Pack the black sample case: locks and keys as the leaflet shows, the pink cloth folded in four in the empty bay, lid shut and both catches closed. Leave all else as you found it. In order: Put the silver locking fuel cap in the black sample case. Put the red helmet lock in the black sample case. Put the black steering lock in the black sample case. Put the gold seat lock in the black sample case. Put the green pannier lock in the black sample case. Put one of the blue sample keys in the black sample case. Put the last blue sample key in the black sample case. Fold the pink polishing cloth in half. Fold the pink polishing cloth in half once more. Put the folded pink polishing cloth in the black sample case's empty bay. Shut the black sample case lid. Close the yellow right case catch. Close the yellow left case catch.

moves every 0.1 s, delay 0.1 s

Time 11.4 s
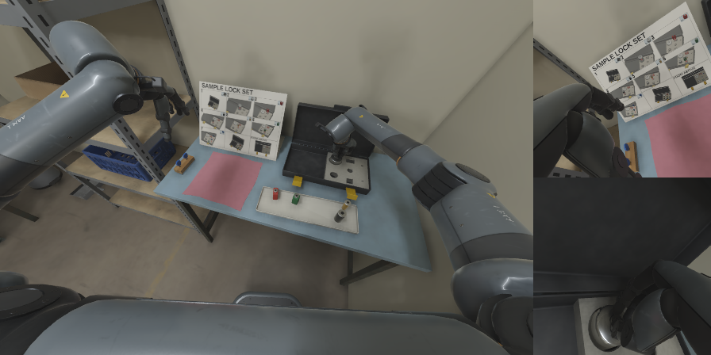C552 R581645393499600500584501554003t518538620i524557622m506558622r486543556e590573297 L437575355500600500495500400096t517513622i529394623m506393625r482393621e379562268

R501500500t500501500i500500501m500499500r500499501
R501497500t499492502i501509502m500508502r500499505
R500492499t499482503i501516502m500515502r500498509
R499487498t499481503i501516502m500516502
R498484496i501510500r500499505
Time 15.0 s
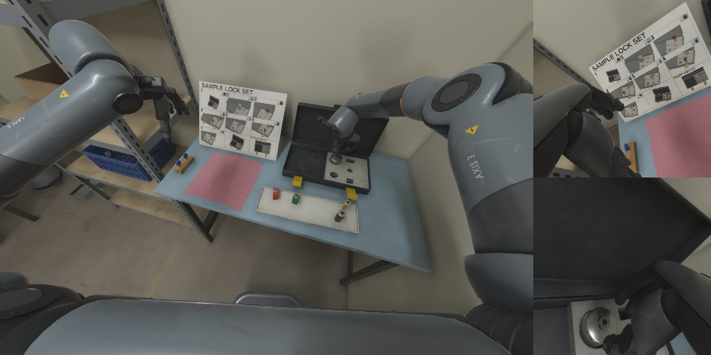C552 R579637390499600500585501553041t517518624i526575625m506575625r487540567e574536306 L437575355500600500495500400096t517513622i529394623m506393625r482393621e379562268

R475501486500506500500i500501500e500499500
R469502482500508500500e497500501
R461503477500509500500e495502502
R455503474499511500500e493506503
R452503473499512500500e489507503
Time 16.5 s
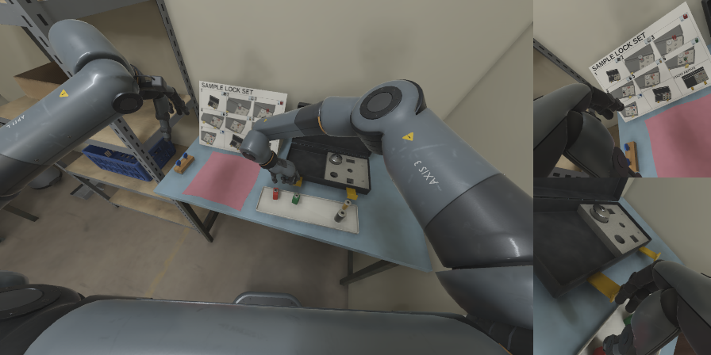C552 R511641350500600500600500498042t517517624i526576625m506576625r487540567e545545309 L437575355500600500495500400096t517513622i529394623m506393625r482393621e379562268

R482502489500504500500
R491501495500502500500
R497500498
hold
hold
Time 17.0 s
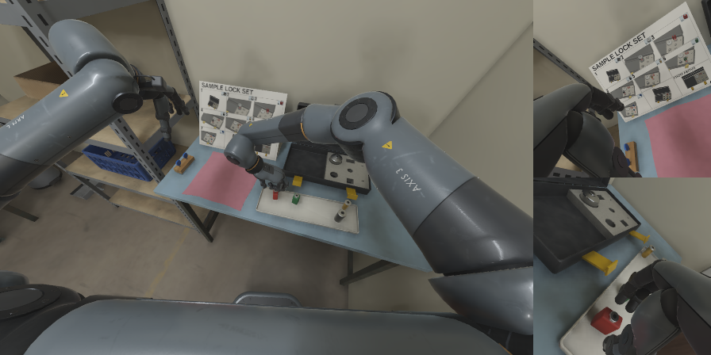C552 R505642347500600499600500493042t517517624i526576625m506576625r487540567e541547309 L437575355500600500495500400096t517513622i529394623m506393625r482393621e379562268

R505502500t500504500i500497500m500497500
R509505500t500506500i500495500m500494500
R509507499t500506500
R507509499t500505500i500495500m500495500
R505510499t500504499i500498500m500498499
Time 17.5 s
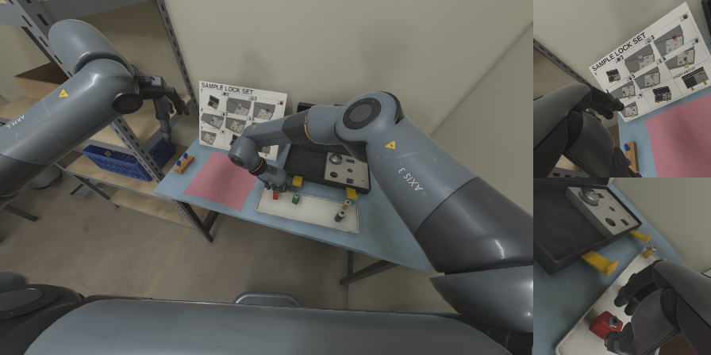C552 R509645347500600499600500493029t517524624i526570625m506569625r487540567e543547309 L437575355500600500495500400096t517513622i529394623m506393625r482393621e379562268

R502509500t501508498i500496499m500496498r500500498
R500509500t500504500i500496500m500495500r500499500
R500509500t500503500i500496500r500500501
R500507500t500496501i500497501m500497501r500500501
R500504500t500496500i500496500m500495500
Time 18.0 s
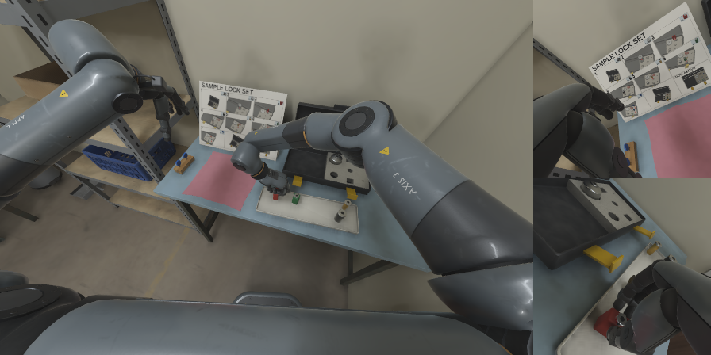C552 R509650347500600499600500494020t517528623i525566625m506564625r487540567e543551309 L437575355500600500495500400096t517513622i529394623m506393625r482393621e379562268

R500502500i500495500m500495500
Ri499494500m500495500
Ri500495500m500495500
Ri499494500m500494500
Rt500502500i500498499m500499499
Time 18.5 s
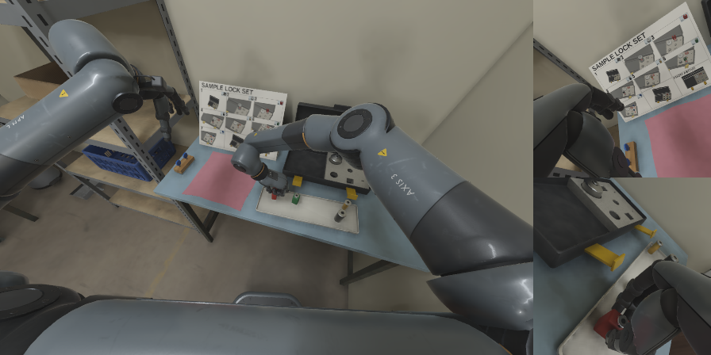C552 R509650347500600499600500494018t517524624i525559625m506557625r487540567e542551309 L437575355500600500495500400096t517513622i529394623m506393625r482393621e379562268

Rt500509499i500497499m500498499r500500499
Rt501515497i500495498m500496497r500500497
Rt502518495i499493497m500493496
Rt502516496i499492497r500500497
Rt502517496i499490497m500491497r500500497
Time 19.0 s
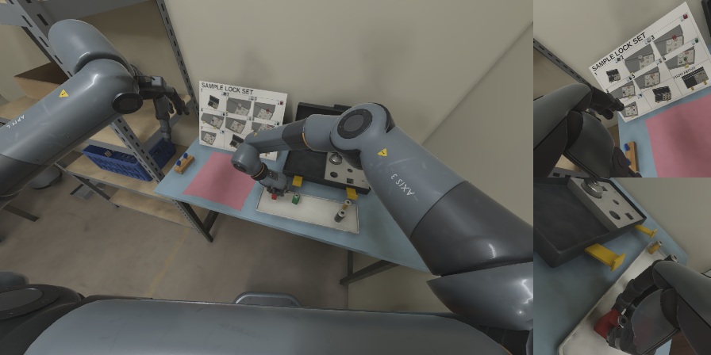C552 R509650347500600499600500494015t517527623i525559625m506558624r487540563e542551309 L437575355500600500495500400096t517513622i529394623m506393625r482393621e379562268

Rr500500497
R500499500r500500497
R500494500
R500486500i499491497m500492496r500500497
R501476500
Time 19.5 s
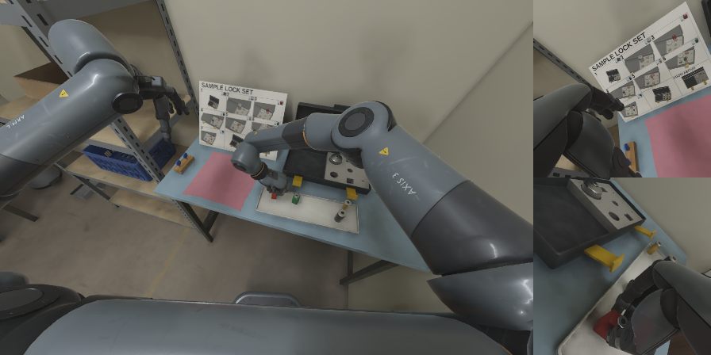C552 R509646347500600499600500494015t517526624i524558625m506557625r487540559e543549309 L437575355500600500495500400096t517513622i529394623m506393625r482393621e379562268

R502469500
R509468504500497501500r500501499
R517472508500492501500
R528482514500488500500
R537493518500484499500r500501499
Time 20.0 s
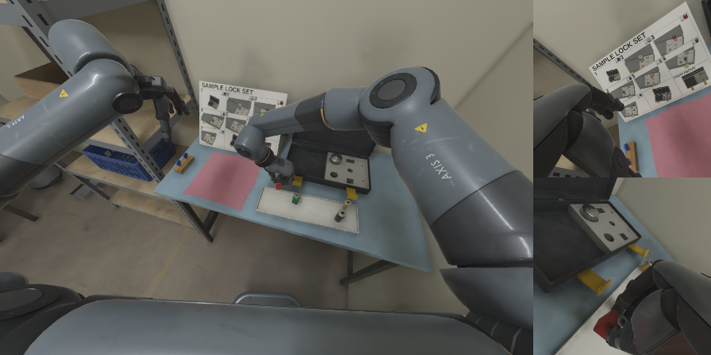C552 R517633351499600500600501504015t517526624i524558625m506557625r487541558e553536309 L437575355501600500495500400096t517513622i529394623m506393625r482393621e379562268

R541499520500482500500
R542500521500482500500e527485496
R542499521500483500500
R541499520500482500500
R541499520500482500500
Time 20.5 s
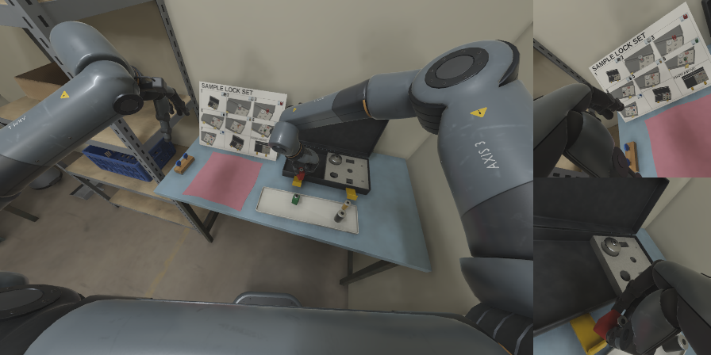C552 R542633363499600499591501541015t517526624i524558625m506557625r487542557e568530307 L437576355500600500495500400096t517513622i529394623m506393625r482393621e379563268

R542499520501482500500
R541499520501482500500
R541499520500482500500
R541499520500482500500
R542500520501483500500
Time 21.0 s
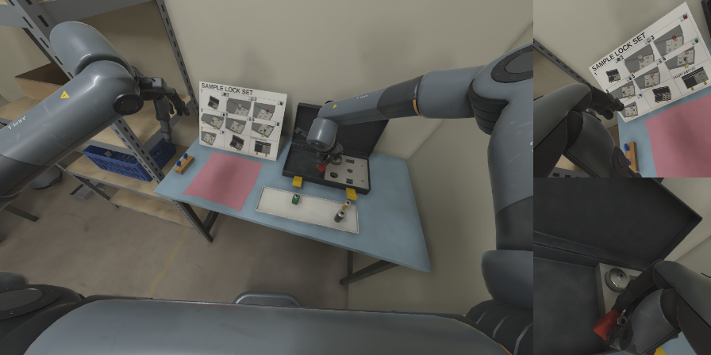C552 R562633373499600499574501567015t517526624i524558625m506557625r487542557e584528301 L437576355501600500495500400096t517513622i529394623m506393625r482393621e379563268

R542499521501482500500e530508486
R542499521500482500500e530512485
R542499520500482500500
R541499520501482501500
R541499520501482501500
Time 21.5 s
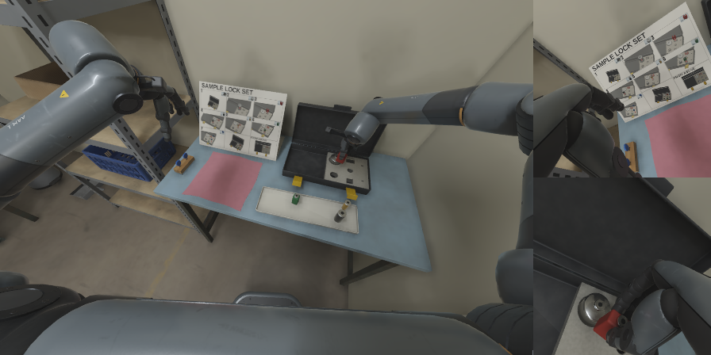C552 R587633386499600499544501590015t517526624i524558625m506557625r487542557e598534294 L437575355500600500495500400096t517513622i529394623m506393625r482393621e379563268

R539500520501483500500
R529507515501488500500
R516515508501494500500
R505517503501497500500
R499513501
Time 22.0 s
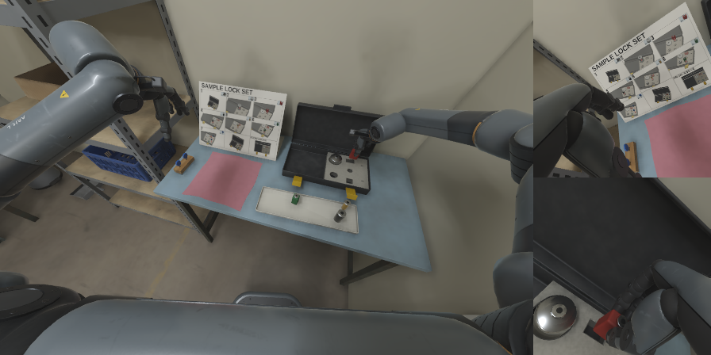C552 R598638391500600500529500596015t517526624i524558625m506557625r487542557e603546292 L437575355500600500495500400096t517513622i529394623m506393625r482393621e378563268

R498506500
hold
R500500500
hold
hold
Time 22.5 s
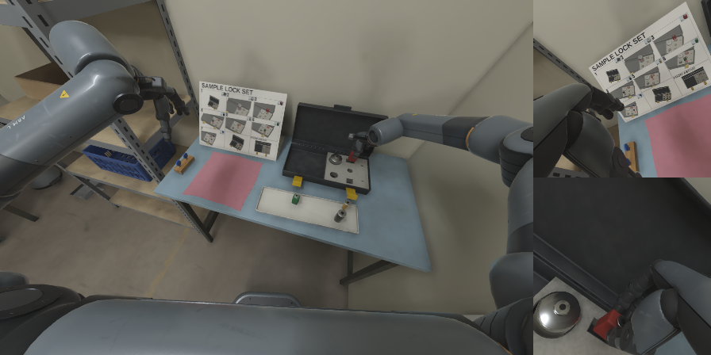C552 R598640391500600500529500596015t517526624i524558625m506557625r487542557e603547292 L437575355500600500495500400096t517513622i529394623m506393625r482393621e379563268

R499503503500497500500
R500507504500494500500
R502509503500495500500
R502507501
R500507500
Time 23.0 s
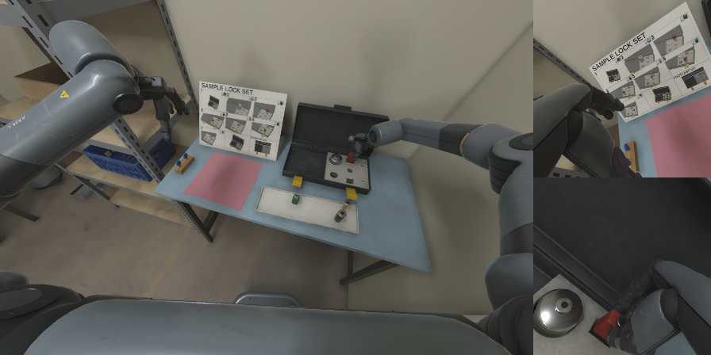C552 R598643393499600500523500597015t517526624i524558625m506557625r487542557e602552292 L437575355500600500495500400096t517513622i529394623m506393625r482393621e378562268

R500509499
R499510499
R499509500
R501507500
R501505500t502513497i500494498m500494498r500501500
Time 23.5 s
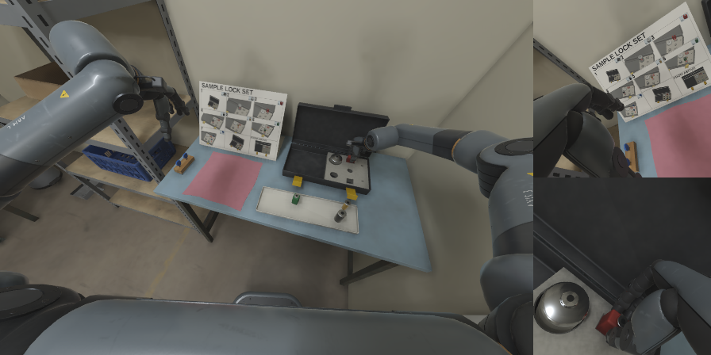C552 R598648392499600500523500597015t517526624i524558625m506557625r487542557e601555293 L437575355500600500495500400096t517513622i529394623m506393625r482393621e379563268

R499503500t501505499i500498499m500498499r500501500
Rt500499500i500501500m500501500r500499500
R500502500i500501500m500502500r500499500
Rt500499500i500502500m500503500
Rt500499500i500503500m500504500
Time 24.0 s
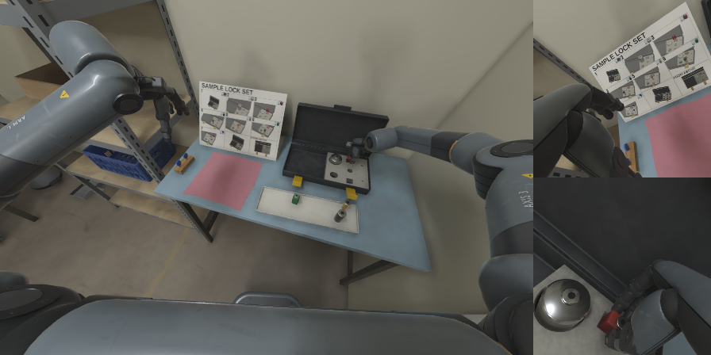C552 R598649393500600501523500597019t517523624i525560625m506557624r487542557e601556293 L437575355500600500495500400096t517513622i529394623m506393625r482393621e379563268

Rt500496500i501507500m500509501r500500502
Ri501507500m500514501r500499505
Rt500499500m500515501r500499505
R501496501t500503500m500516502r500499506
R500489501t500505500i500502500m500513502r500499505
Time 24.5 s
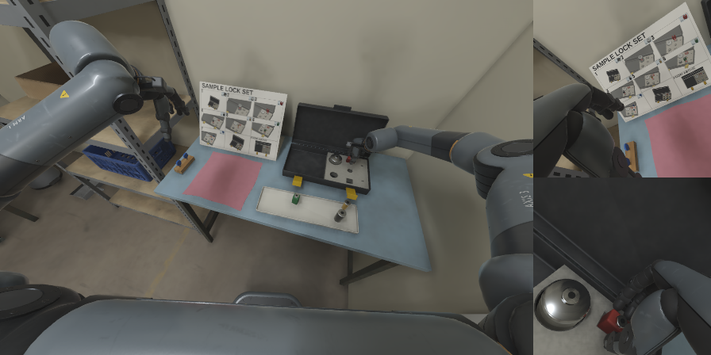C552 R598648393500600501523499597029t517521624i525567625m506567623r487541562e602555293 L437575355500600501495501400096t517513622i529394623m506393625r482393621e379563268

R500480500t500505500
R499473496t500501500i500501500m500501501r500500502
R493475485500502500500t500494500i501507500m500501500
R487485470500505500500t500488500i501512500m500505500e507462491
R483495459499507500500t500489500i501511500m500507500e504461491
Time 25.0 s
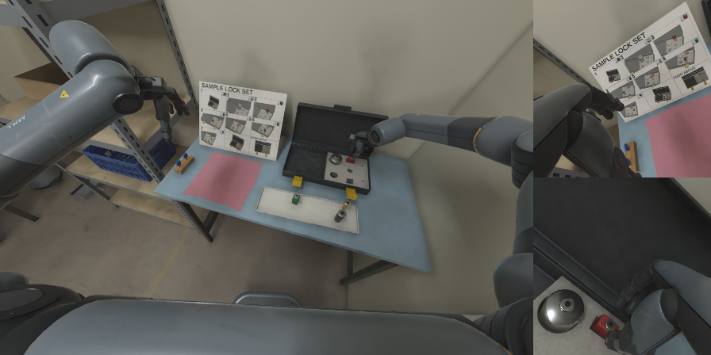C552 R595638386500600501526499596039t517520624i526574625m506576625r487540566e605541289 L437575355500600500495500400096t517513622i529394623m506393625r482393621e379563268

R480500454499507501500
R479503451499508501500
R480504450499508500500
R479504450499508500500
R479503451499508500500
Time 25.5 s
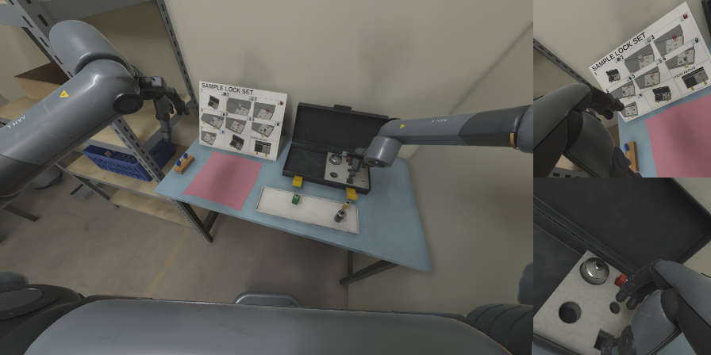C552 R583639357499600501542500591051t517513624i527580625m506581625r487540566e609529282 L437575355500600500495500400096t517513622i529394623m506393625r482393621e379563268

R479503452499508500500
R479503452499508500500e504496493
R479504451499508499500
R479504451499507499500
R481504455499507500500
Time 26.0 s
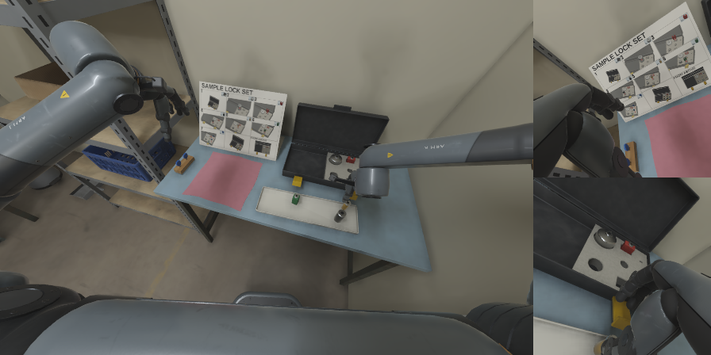C552 R573640333500600500553500585051t517513624i527580625m506581625r487540566e612528278 L437576355500600500495500400096t517513622i529394623m506393625r482393621e379563268

R484503461499506500500
R488502470499505500500
R490502477499504500500
R493501487
R497500495
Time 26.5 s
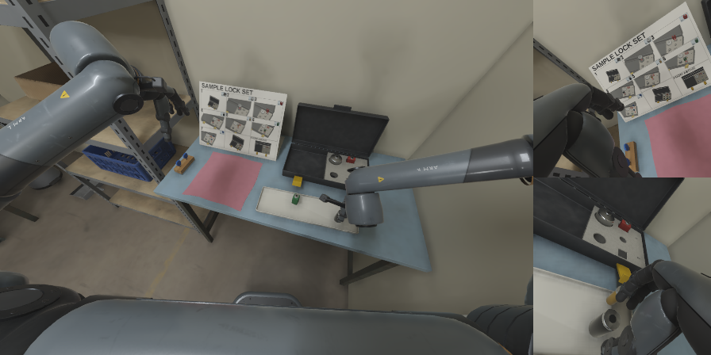C552 R567641318500600500560501580051t517513624i527580625m506581625r487540566e612530279 L437576355500600500495500400096t517513622i529394623m506393625r482393621e379563268

hold
hold
R501501501t500503500i500499500m500498500
R503503503t500507500i500495500m500494500
R504505506
R504508507t500505500i499495500m500494500
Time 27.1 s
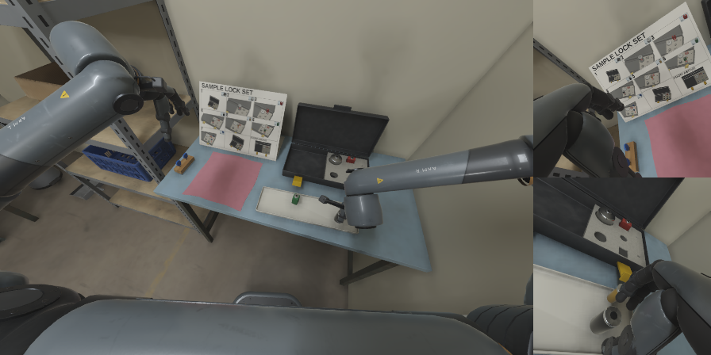C552 R567642319500600499560501580044t517517624i526578625m506578625r487540566e612531279 L437576355500600500495500400096t517513622i529394623m506393625r482393621e379563268

R504510506t500502499i500499500m500498499
R503510503t500508498i500496499m500495498r500500499
R501509501t500502499i500498499m500498499r500500501
R499509500t500505499i500496499m500496499r500500499
R500509500t500501501i500497501m500497501r500500501
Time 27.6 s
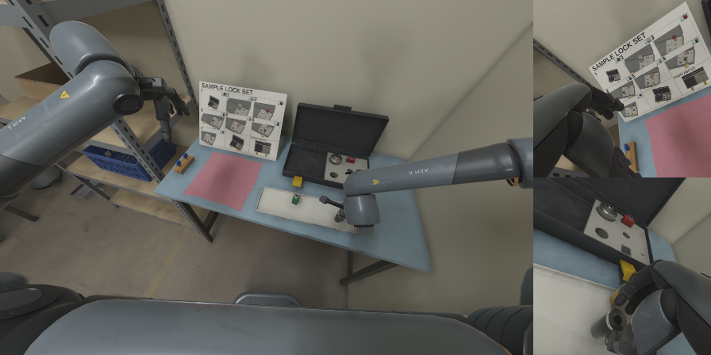C552 R569648321500600499560501580032t517524623i526572624m506571624r487540566e611534282 L437576355500600500495500400096t517513622i529394623m506393625r482393621e379563268

R500507500i500497501m500497501
R500505500t500502501i500497501m500496501
Rt500504500i499494500m500495500e496499504
Rt500505500i499494500m500495500
Rt500499500i500499500m500497500
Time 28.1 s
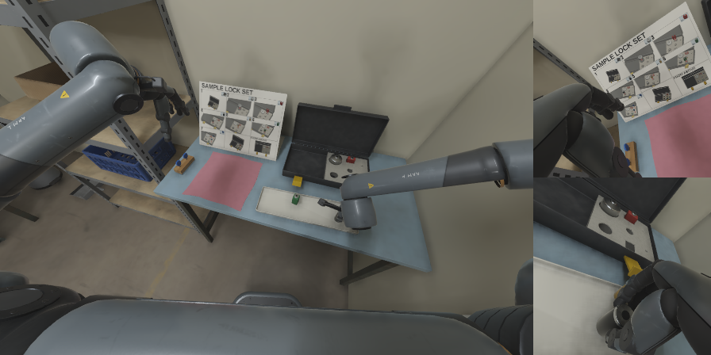C552 R569650321499600499560501580024t517526624i525567625m506566625r487540567e610535283 L437575355500600500495500400096t517513622i529394623m506393625r482393621e379563268

Rt501506499i500496499m500498499r500500499
R500499500t501513497i500494498m500496498r500500497
R500494500t502518495i499491497m500494497
R500487500r500500497
R500477503t502517495i499490497m500492497r500500497
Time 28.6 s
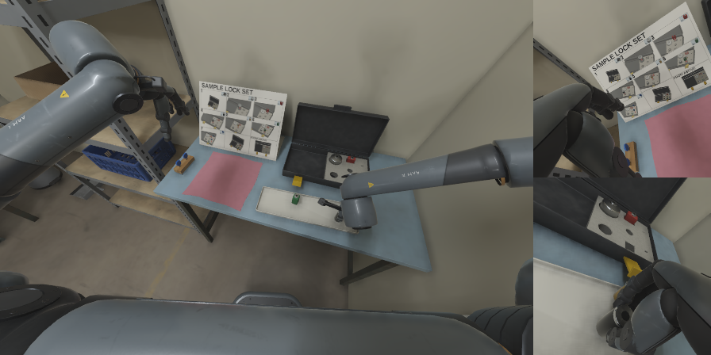C552 R569648321500600499560501580022t517527624i525567625m506565624r487540564e610533282 L437575355500600500495500400096t517513622i529394623m506393625r482393621e379562268

R500469507r500500497
R501468510r500500497
R503472515
R504481529r500501497
R505491541
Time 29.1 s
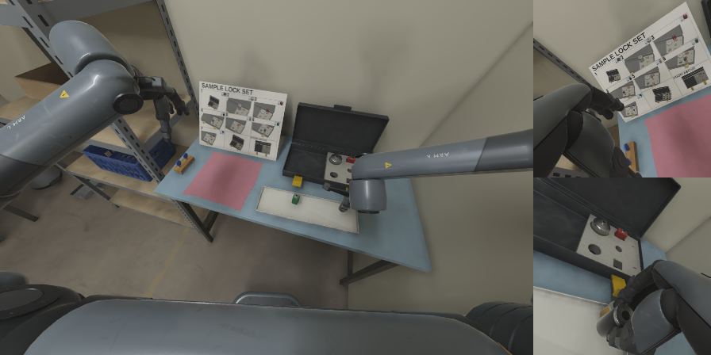C552 R569633327499600499560501580022t517528623i525567625m506565624r487540560e613526276 L437575355500600500495500400096t517513622i529394623m506393625r482393621e379563268

R505497548
R505499550r500501498
R506499550e485504520
R506499549e484505520
R506499548
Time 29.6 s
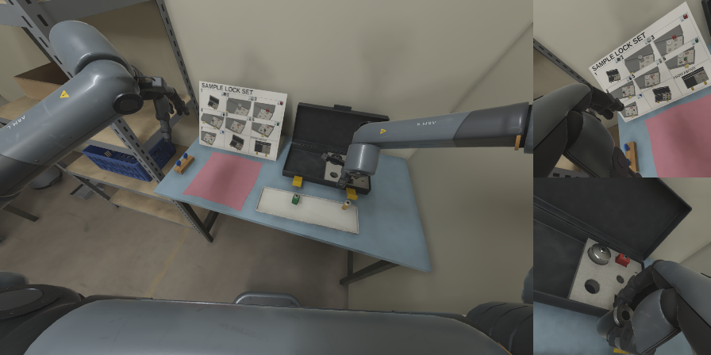C552 R572632353500600499560501580022t517528623i525567625m506565624r487542557e605528286 L437575355500600500495500400096t517513622i529394623m506393625r482393621e379563268

R505501544
R504510531
R502517515
R501518504
R500513500
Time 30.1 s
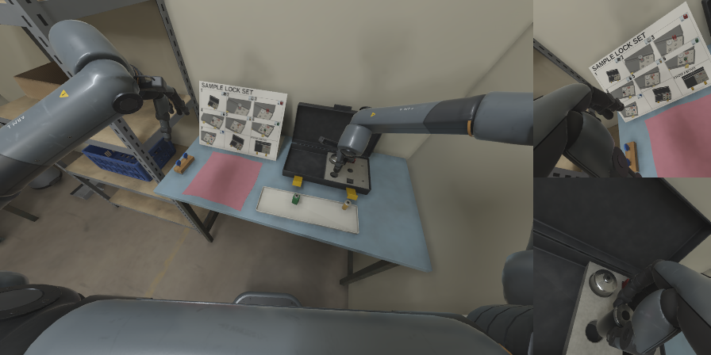C552 R574638370499600499560501580022t517528623i525567625m506565624r487542556e600534293 L437575355500600500495500400096t517513622i529394623m506393625r482393621e379562268

R500507499
hold
hold
hold
R500502498501500500500
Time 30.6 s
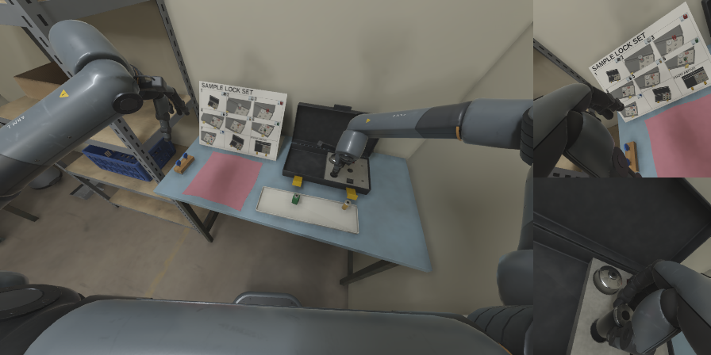C552 R574640370499600500560501580022t517528623i525567625m506565624r487542556e599535293 L437575355500600500495500400096t517513622i529394623m506393625r482393621e379562268

R499505498
R499507498
R500506500
R500507500
R500509500
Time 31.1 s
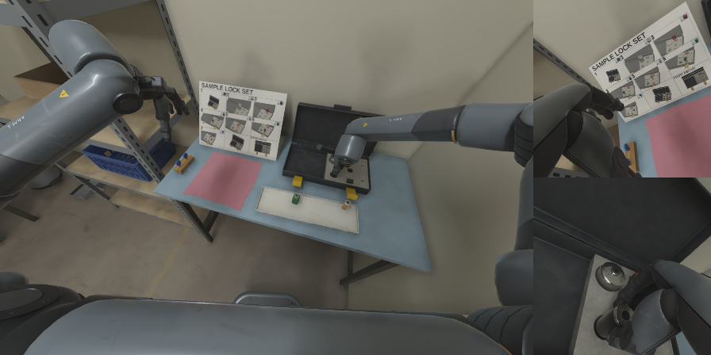C552 R574643370499600500560500580022t517528623i525567625m506565624r487542556e599537294 L437575355500600500495500400096t517513622i529394623m506393625r482393621e379562268

R500510499
R500509499
R500507500
R500505500t502512497i499492498m500494498r500501500
R500503500t501504499i500497499m500498499r500501500
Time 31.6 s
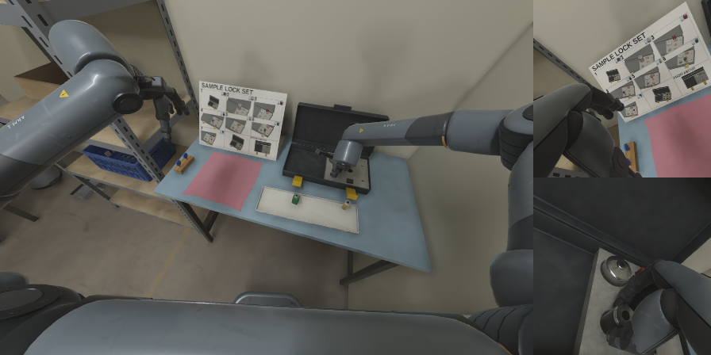C552 R574648370499600500560500580022t517527623i525567625m506565624r486542556e598540295 L437575355500600500495500400096t517513622i529394623m506393625r482393621e379562268

R500501500t500499500i500501500m500501500r500499500
Rt500499500i500502500r500499500
Rt500499500i500502500m500502500
Rt500498500i500502500m500502500
Rt500496500i500503500m500504500
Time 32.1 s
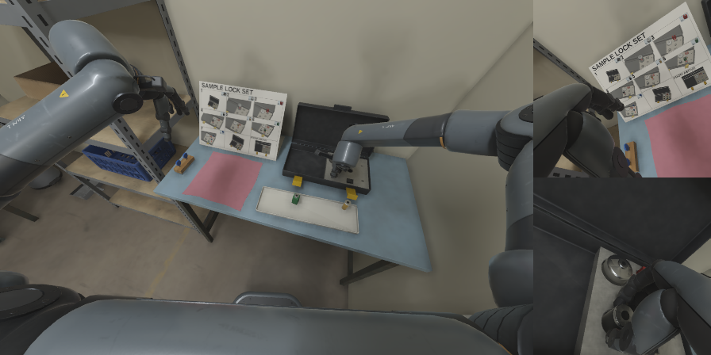C552 R574648370499600500560500580027t517525624i526570625m506567625r487542556e598540296 L437575355500600500495500400096t517513622i529394623m506393625r482393621e379562268

Rt500497500
Rm500503500r500499504
R500494500r500499505
R500485500m500501500r500499505
R500477498500501501500t500495500i500504500m500505500r500499506
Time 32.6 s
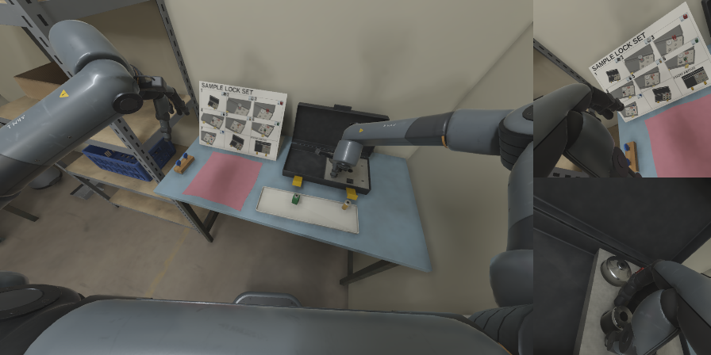C552 R574645370499600500560500580033t517522624i526572625m506571625r487541561e598539295 L437575355500600500495500400096t517513622i529394623m506393625r482393621e379562268

R500473496500503501500r500500505
R500479491500508500500r500500504
R500490484500513500500e499491499
R500499479500517500500
R500502478499519500500
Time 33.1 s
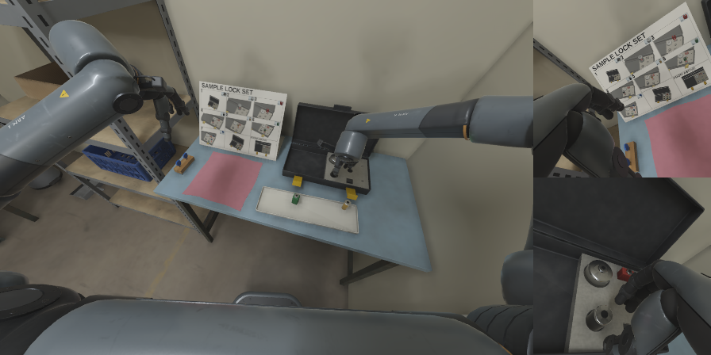C552 R574637364499600501574500568042t517517624i526576625m506576625r487540566e600533292 L437575355500600500495500400096t517513622i529394623m506393625r482393621e379563268

R500504476499519500500
R500504476499519499500
R500504476499519499500
R500504476499519500500
R500504477500519500500
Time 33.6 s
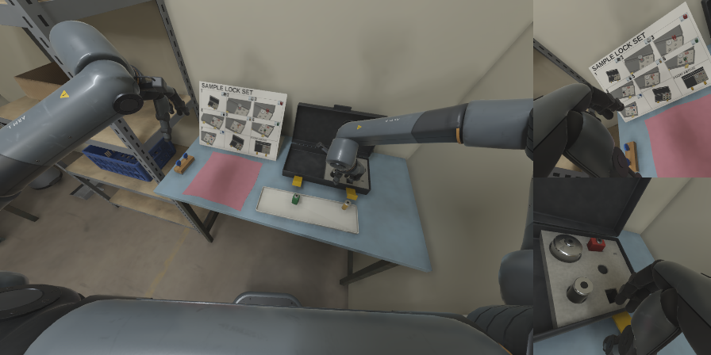C552 R574639350499600500593501537042t517517624i526576625m506576625r487540567e599534293 L437575355500600500495500400096t517513622i529394623m506393625r482393621e379563268

R500504477500519500500
R500504477499519500500
R501504477499519500500
R500503479499518500500
R500502482499515500500
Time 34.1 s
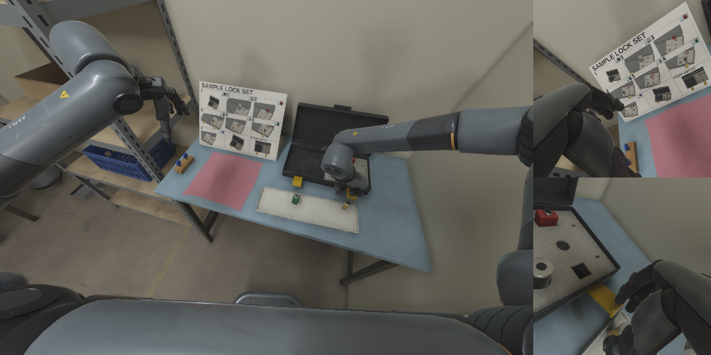C552 R574641337499600500600501499042t517517624i526576625m506576625r487540567e600537293 L437575355500600500495500400096t517513622i529394623m506393625r482393621e379563268

R500502486500511500500
R500502489500509500500
R500501493
R500500498499502500500
hold
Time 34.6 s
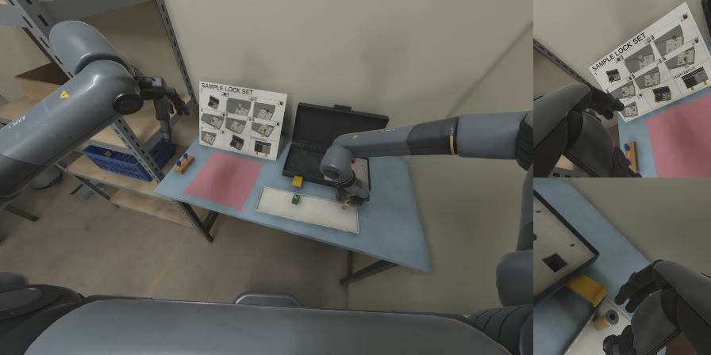C552 R574642333499600500599500487042t517517624i526576625m506576625r487540567e600538293 L437575355500600500495500400096t517513622i529394623m506393625r482393621e379563268

R500500500500500500500
hold
Rt500502500i500498500m500499500
R503502500t500506500i499494500m500495500
R506505499
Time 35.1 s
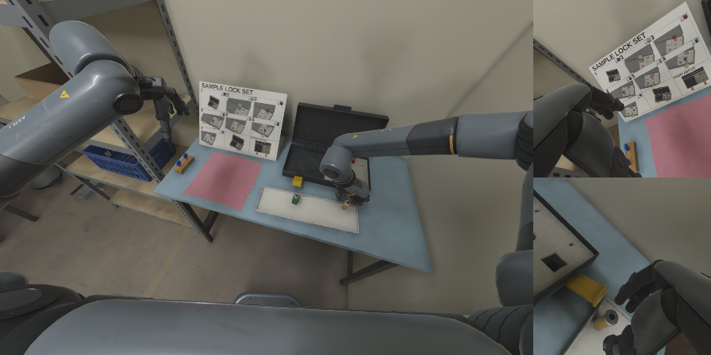C552 R575642333500600500599500487038t517519624i526574625m506574625r487540567e601538293 L437575355500600500495500400096t517513622i529394623m506393625r482393621e379563268

R508508499t500505500i499494500m500495500
R508509500t500504500m500495500
R505509500i500498499m500498499
R502509500t500499500i500498500m500499500
R500509500t500504500i500495500m500495500
